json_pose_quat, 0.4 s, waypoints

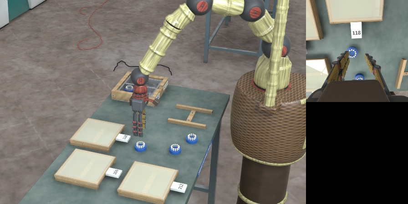R 509 388 100, 0 -1 -100, 21 -98 1, 56. Camera -536 1979 1372, 45 -73 -51, -85 -52 0
{"arm": {"position": [0.509, 0.388, 0.100], "rotation": [0.006, 0.994, 0.108, 0.001], "gripper": 0.056}}

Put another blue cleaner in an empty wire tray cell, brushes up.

{"arm": {"position": [0.495, 0.406, 0.076], "rotation": [0.002, 0.994, 0.108, -0.001]}}
